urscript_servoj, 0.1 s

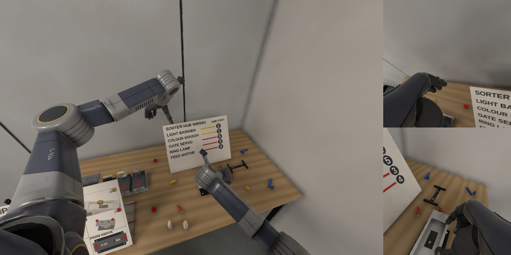R joints -3 37 -54 75 -12 -94 120, 551 -16 125, 33 21 -92, 49 -87 -2, 30, tips 15 16 124, 15 79 126, 7 44 74, -10 40 65, -22 39 59. L joints 33 99 -84 67 60 -98 101, 636 286 383, 13 -8 -99, -36 -93 3, 96, tips 15 12 123, 21 -106 124, 4 -106 125, -13 -107 122, -28 -104 102. Torso joints 701. Base. Camera 120 21 755, 77 18 -61, 22 -98 0
servoj([-0.0542, 0.6467, -0.9479, 1.3141, -0.2147, -1.6476, 2.0878]) # right
rq_move(174) # right
set_thumb([0.015, 0.016, 0.124]) # right
set_index([0.015, 0.079, 0.126]) # right
set_middle([0.007, 0.044, 0.074]) # right
set_ring([-0.010, 0.040, 0.065]) # right
set_little([-0.022, 0.039, 0.059]) # right
servoj([0.5752, 1.7316, -1.4717, 1.1710, 1.0400, -1.7108, 1.7707]) # left
rq_move(0) # left
set_thumb([0.015, 0.012, 0.123]) # left
set_index([0.021, -0.106, 0.124]) # left
set_middle([0.004, -0.106, 0.125]) # left
set_ring([-0.013, -0.107, 0.122]) # left
set_little([-0.028, -0.104, 0.102]) # left
set_torso([0.701])
set_base([0.000, 0.000, 0.0000])

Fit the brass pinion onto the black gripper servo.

rq_move(106) # right
set_thumb([0.015, -0.005, 0.125]) # right
set_index([0.015, 0.099, 0.126]) # right
set_little([-0.021, 0.039, 0.059]) # right
set_base([0.000, 0.000, 0.0001])
